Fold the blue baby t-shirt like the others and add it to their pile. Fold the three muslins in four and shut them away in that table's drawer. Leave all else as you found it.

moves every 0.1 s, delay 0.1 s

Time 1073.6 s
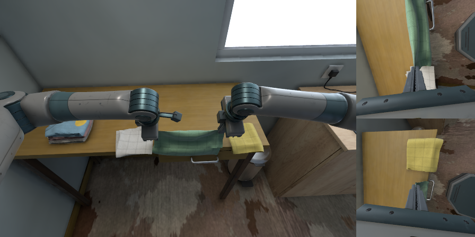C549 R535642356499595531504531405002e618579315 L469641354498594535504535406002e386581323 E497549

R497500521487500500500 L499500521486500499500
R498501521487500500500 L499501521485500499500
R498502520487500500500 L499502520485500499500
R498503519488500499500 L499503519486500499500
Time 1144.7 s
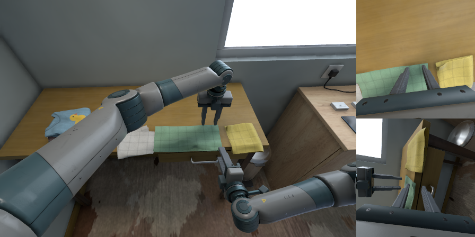C549 R536663342496534594502594466041e618614291 L527656376499600500600501502044e456586329 E497549

R499500499501500500500
hold
hold
hold
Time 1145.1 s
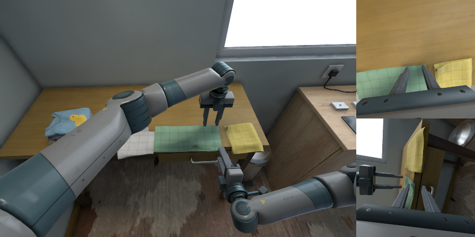C549 R536663342496533594502594467041e618615291 L529657376499600500600501505044e458586328 E497549

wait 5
R499498502 L499500498
R499497506500500500503 L499501498
R498496509 L499503498e501499499
R498496511 L500504498e502498499
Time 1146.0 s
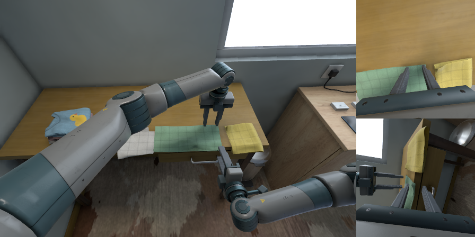C549 R536663343496533594502594467044e618615291 L529657376499600500600501505044e458586328 E497549

R498496512 L500505498
R498495512 L500505497
R498495511 L500504497
R499496509500500500494 L500503498
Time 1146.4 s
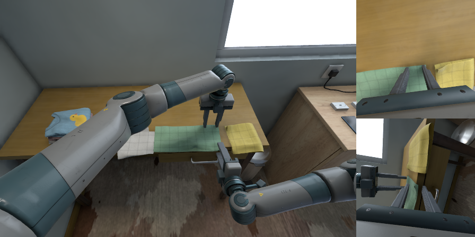C549 R536662347496533594502594467044e618613293 L529659375499600500600501505044e458586328 E497549

R499497505
R499497501500500500492 L499500498
R499497498
R499497497500500500492
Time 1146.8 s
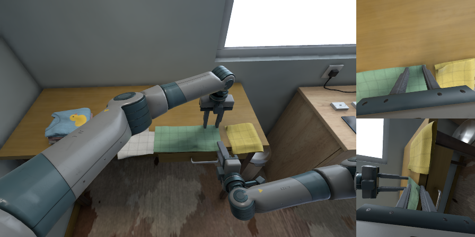C549 R536661349496533594502594467030e618612294 L529660375499600500600501505044e459586328 E497549

L499499499
R499498497500500500490
R499500497
R499501497500500500488
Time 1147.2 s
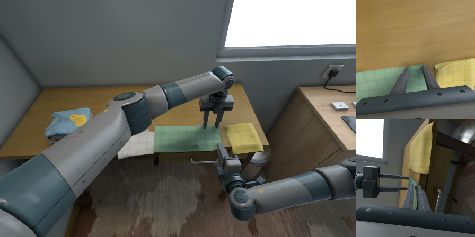C549 R536661349496533594502594467012e618612294 L529660375499600500600501505044e459587328 E497549

R499503497
R499505497
R499504497
hold
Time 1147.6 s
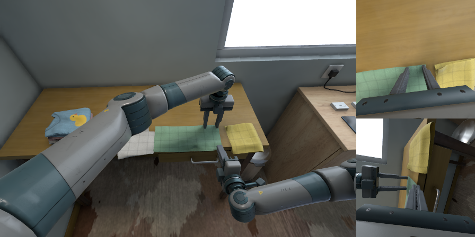C549 R536662348496533594502594467002e618613293 L529660375499600500600501505044e459587328 E497549

L499501499
L499504499
L499505499
L499505499
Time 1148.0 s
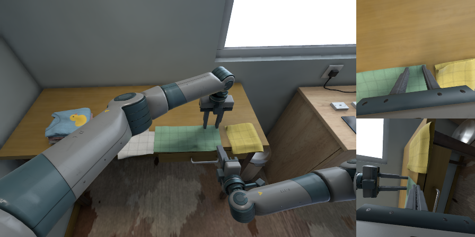C549 R536662348496533594502595467002e618613293 L529661375499600500600501505044e459587328 E497549

L499503499
hold
hold
L499501498500500500490
L498501498500500500490
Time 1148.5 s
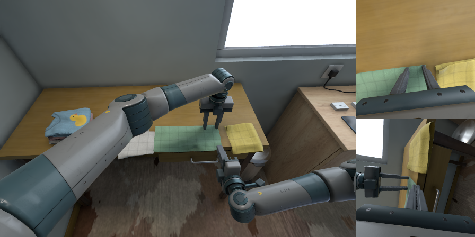C549 R536662348496533594502595467002e618613293 L529662375499600500600501505044e459588328 E497549

hold
L498501499500500500503
hold
L499501499500500500491
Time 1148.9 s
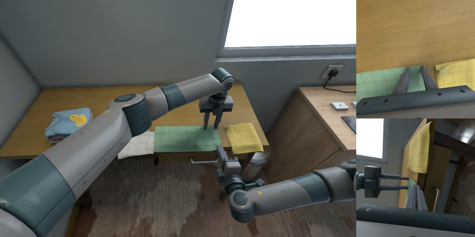C549 R536662348496533594502595468002e618613293 L529662375500600500600500505037e459588328 E497549

L498500499
hold
L497500499500499500503
hold
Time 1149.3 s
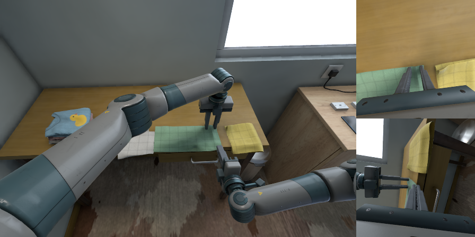C549 R535662348496533594502595468002e618613293 L529662375500600500600500504028e459588328 E497549

L498500499500500500490
L498500499500500500490
hold
L498500498500500500504
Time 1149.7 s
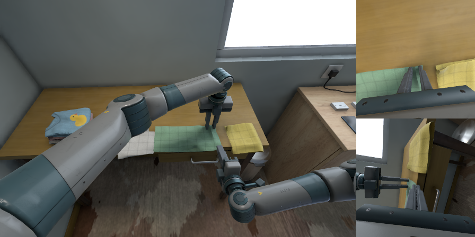C549 R536662348496533594502595467002e618613293 L529662375500600500600500505021e458588328 E497549

L498500498500500500496
hold
hold
hold
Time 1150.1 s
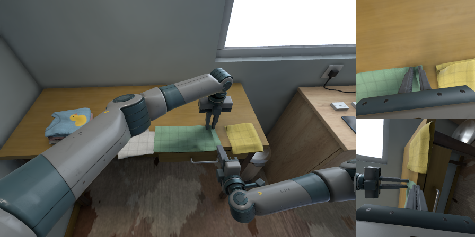C549 R536662348496533594502595467002e618613293 L529662375500600500600500505018e458588328 E497549

L498500499500500500492
hold
hold
hold
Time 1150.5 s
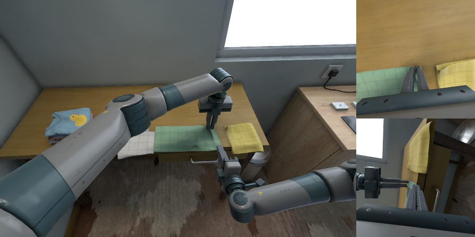C549 R536662348496533594502595467002e618613293 L529662375500600500600500505010e458588328 E497549

L498500499500500501495
L498500499501500501495
hold
hold
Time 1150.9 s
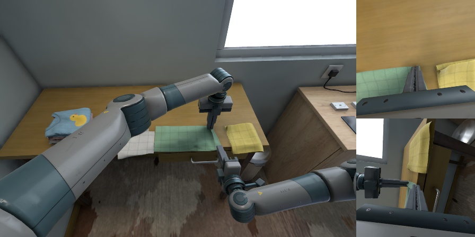C549 R535662348496533594502595467002e618613293 L529662375500600500600500505003e458588328 E497549

L498500499500500500500
hold
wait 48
R499496498500499496500e500496505 L498497499
R499491498500498493500e500493508 L498493499500500499500
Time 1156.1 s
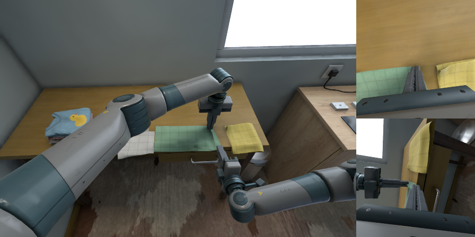C549 R535662348496533594502595467002e618613293 L528662375500600500600500505003e458588328 E497549

R498484499500496489500 L498488499500500498500
R496479500500495486500 L497484500
R493474499501494483500 L496481499501500497500
R490472499501493480500 L493479499501500497500
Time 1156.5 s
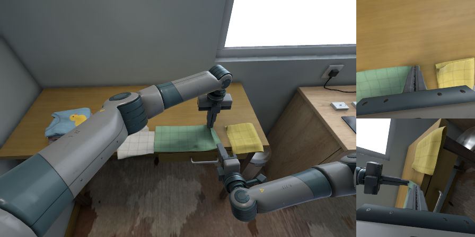C549 R535657348495533594516593468002e618610296 L528658375501600500600499505003e456587328 E497549

R487471499501493478500e488488523 L491478499501500496500
R485472499502493477500e484488526 L489478499500500496500
R482473499502492477500 L487479499500500496500
R480476499501492477500e480496520 L485480499500500495500
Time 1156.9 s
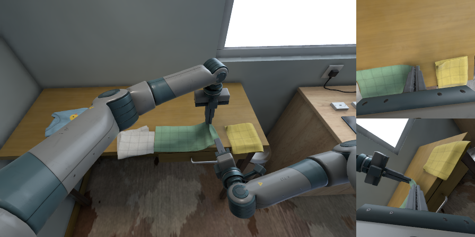C549 R531648348496533594542586471002e614607303 L525652375506600501600494505003e449586330 E497549

R479477499501492477500e481505512 L484482499500500495500
R478479498501492477500e482513505 L482483499500500495500
R476482497502492478500e482517501 L481484498500500495500
R476484498502492478500e481519499 L480485498500500495500
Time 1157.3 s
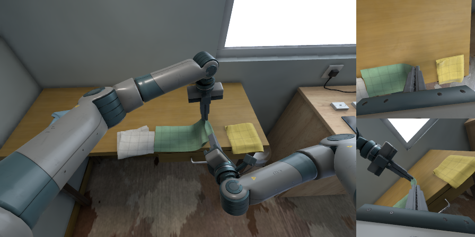C549 R524640348496534594566571477002e608607308 L520645375512599501599488505003e440585332 E497549

R476486498502492477500e479520498 L479487498500500494500
R476487498502492477500e478521498 L478489498500500493500
R475488498502492477500e477521498 L478490498500500493500
R474490498501492477500e475521497 L477491498500500492500
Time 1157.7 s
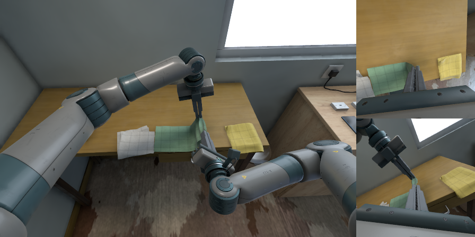C549 R516636348496533594585551486002e600614308 L513641375519598501598481505003e429586332 E497549

R474493498501492477500e475521495 L478492498501501492500
R474495497501492477500e474521495 L478494498501500492500
R474496497502492478500e474519496 L479497498500500492500
R474497497502492478500e474516498 L480498499500500492500
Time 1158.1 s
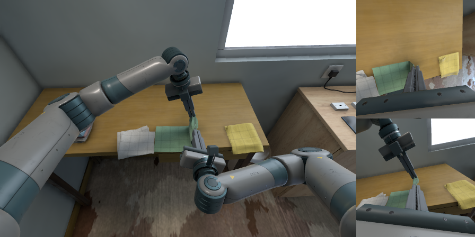C549 R507634348496534594596527494002e591622307 L506639374528596502596472505003e417589330 E497549

R476498498501493480500e476514498 L482498499500500493500
R478499498501493482500e478513497 L484498499500500494500
R482499498501494486500e483510497 L488498499501500495500
R486498498501496489500e487508498 L490499499501500496500
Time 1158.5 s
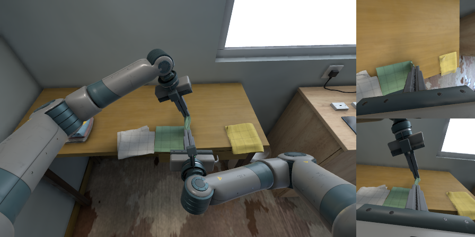C549 R500633347496533594600504503002e583627306 L500639374536593502593464505003e408592327 E497549

R492499498500497493500e492504498
hold
R499499498
R500499498500500500500
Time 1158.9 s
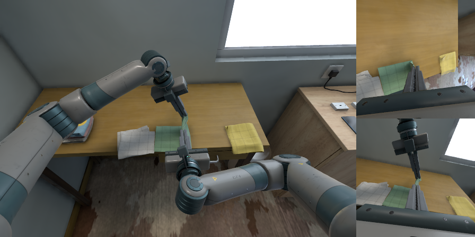C549 R497633347496533594600496506002e579629305 L498639374538592502592462504003e404594325 E497549

hold
hold
hold
R496499498500499497500 L497499499500500498500
R493500498501498493500e493504498 L494500499500500497500
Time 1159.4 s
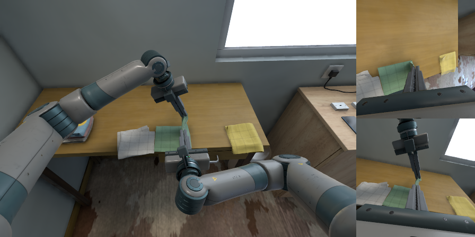C549 R497633347496533594600496506002e579630305 L498639374538592502592462504003e404594325 E497549

R487501498501496489500e488508495 L490501499500500495500
R484503498501495486500e485511492 L486502499501500493500
R480504497501494483500e482511493 L484503499501500491500
R479506497501493481500e481511493 L483504499501500490500
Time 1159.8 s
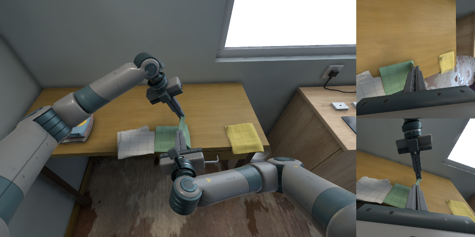C549 R492634347496533594598482510002e575632304 L495639374544590502590456504003e400596323 E497549

R478507497501492480500e480511492 L483504499501500490500
R478508498501492479500e481511491 L483506499501500490500
R478509497501492479500e481511490 L484507499501500490500
R478511497501493479500e481511489 L483508499501500490500
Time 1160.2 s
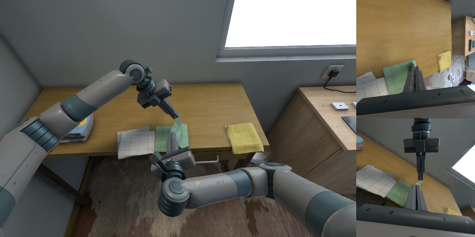C549 R485637347496533594590460518002e568636301 L489641374554584503584446504003e392601317 E497549

R479513497501493480500e482511490 L484509499501500490500
R480515497501492480500e484506495 L485510499501499490500
R481516497501492480500 L486512499501499490500
R482518497501492479500 L487513500501499490500
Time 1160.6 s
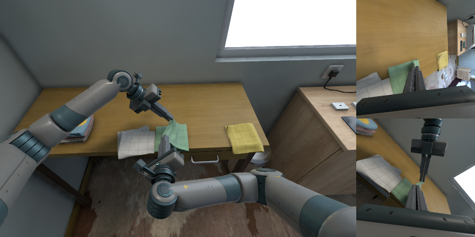C549 R478642347496533594576439524002e562639298 L484645374564577503577436503003e385606310 E497549

R483520497500492479500 L488514500501500490500
R484523497500492480500 L490516500501500490500
R487526497500493481500 L492518500501500490500
R490529497500493482500 L494519501501499491500
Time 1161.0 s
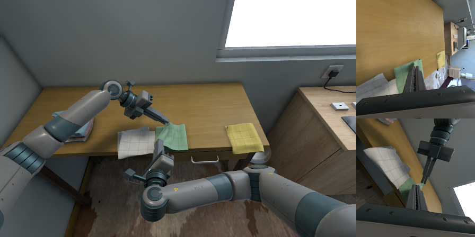C549 R473649347497533594556423529002e557638300 L479650373572569503569428503003e381611304 E497549

R493527497500494485500 L496517501501499492500
R495523497500495488500 L498514501501499494500
R497515497 L500509501
hold
